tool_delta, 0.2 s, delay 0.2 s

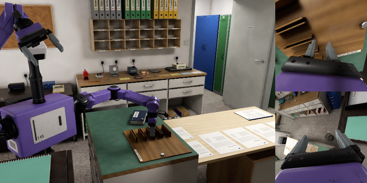R -325 106 803, 66 67 -34, -70 38 -60, 94. L 93 702 1326, 0 100 0, -20 0 -98, 36. Base. Camera 782, 0 30 96, 100 1 0

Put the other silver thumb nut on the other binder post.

R500500500500500500500 L551613518500501471500 B500500500
